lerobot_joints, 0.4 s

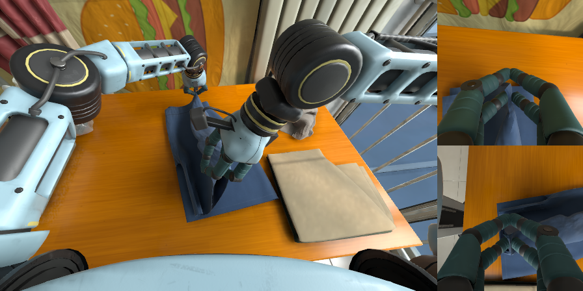R joints 107 41 -81 133 115 -68 84, 276 5 221, -7 46 -88, 99 16 0, 0, tips 19 -5 131, 19 5 132, -19 7 129, -19 -7 129. L joints 102 6 -122 52 -88 57 -28, 702 94 91, 49 11 -86, 20 -98 -1, 0, tips 19 5 131, 19 -5 132, -19 -8 130, -19 9 129. Torso joints 569. Base. Head 0 55. Camera 128 -5 508, 57 0 -82, 0 -100 0
{"right_j1.pos": 107.0, "right_j2.pos": 41.4, "right_j3.pos": -81.3, "right_j4.pos": 133.4, "right_j5.pos": 115.4, "right_j6.pos": -67.6, "right_j7.pos": 84.5, "right_grip.pos": 0, "right_thumb_x.pos": 18.6, "right_thumb_y.pos": -4.6, "right_thumb_z.pos": 131.0, "right_index_x.pos": 18.6, "right_index_y.pos": 4.6, "right_index_z.pos": 132.4, "right_middle_x.pos": -18.6, "right_middle_y.pos": 7.3, "right_middle_z.pos": 129.2, "right_ring_x.pos": -18.6, "right_ring_y.pos": -6.7, "right_ring_z.pos": 129.4, "left_j1.pos": 102.4, "left_j2.pos": 5.8, "left_j3.pos": -122.4, "left_j4.pos": 52.1, "left_j5.pos": -87.8, "left_j6.pos": 57.1, "left_j7.pos": -28.1, "left_grip.pos": 0, "left_thumb_x.pos": 18.6, "left_thumb_y.pos": 4.6, "left_thumb_z.pos": 131.1, "left_index_x.pos": 18.6, "left_index_y.pos": -4.8, "left_index_z.pos": 131.9, "left_middle_x.pos": -18.6, "left_middle_y.pos": -7.9, "left_middle_z.pos": 130.2, "left_ring_x.pos": -18.6, "left_ring_y.pos": 8.5, "left_ring_z.pos": 129.4, "t1.pos": 569.2, "forward.pos": 0.0, "left.pos": 0.0, "turn_left.pos": 0.0, "pan.pos": 0.0, "tilt.pos": 55.1}

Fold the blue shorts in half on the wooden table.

{"right_j1.pos": 106.9, "right_j2.pos": 41.8, "right_j3.pos": -81.2, "right_j4.pos": 133.5, "right_j5.pos": 115.6, "right_j6.pos": -67.7, "right_j7.pos": 84.2, "right_grip.pos": 0, "right_thumb_x.pos": 18.6, "right_thumb_y.pos": 19.0, "right_thumb_z.pos": 116.2, "right_index_x.pos": 18.6, "right_index_y.pos": -31.5, "right_index_z.pos": 105.7, "right_middle_x.pos": -18.6, "right_middle_y.pos": -21.5, "right_middle_z.pos": 110.3, "right_ring_x.pos": -18.6, "right_ring_y.pos": 21.8, "right_ring_z.pos": 109.6, "left_j1.pos": 102.2, "left_j2.pos": 5.5, "left_j3.pos": -122.4, "left_j4.pos": 51.6, "left_j5.pos": -87.8, "left_j6.pos": 57.2, "left_j7.pos": -28.3, "left_grip.pos": 0, "left_thumb_x.pos": 18.6, "left_thumb_y.pos": -18.8, "left_thumb_z.pos": 116.5, "left_index_x.pos": 18.6, "left_index_y.pos": 30.7, "left_index_z.pos": 106.1, "left_middle_x.pos": -18.6, "left_middle_y.pos": 23.2, "left_middle_z.pos": 109.1, "left_ring_x.pos": -18.6, "left_ring_y.pos": -21.1, "left_ring_z.pos": 110.5, "t1.pos": 569.2, "forward.pos": -0.3, "left.pos": 1.0, "turn_left.pos": 0.0, "pan.pos": -0.1, "tilt.pos": 55.0}
